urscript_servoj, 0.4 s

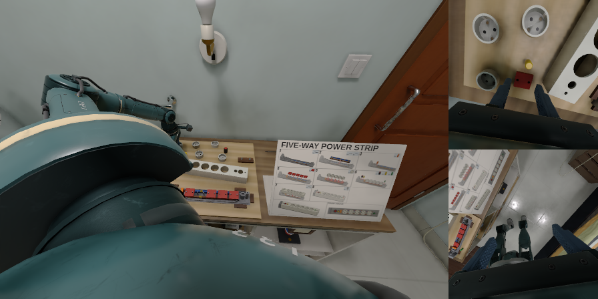R joints 134 48 -104 111 -57 98 -118, 368 -196 437, 0 0 -100, 0 -100 0, 110. L joints 58 93 -96 81 100 -52 -59, 276 624 55, 0 0 -100, -68 -73 0, 47. Torso joints 451. Base. Head 47 45. Camera 85 60 602, 48 52 -70, 73 -68 0
servoj([2.3334, 0.8458, -1.8181, 1.9458, -0.9881, 1.7053, -2.0650]) # right
rq_move(0) # right
servoj([1.0102, 1.6288, -1.6821, 1.4093, 1.7409, -0.9156, -1.0326]) # left
rq_move(147) # left
set_torso([0.451])
set_base([0.000, 0.000, 0.0000])
set_head([0.8243, 0.7783])

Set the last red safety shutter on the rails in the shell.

servoj([1.0041, 1.6227, -1.6860, 1.4051, 1.7430, -0.9040, -1.0319]) # left
set_base([0.000, 0.000, -0.0002])
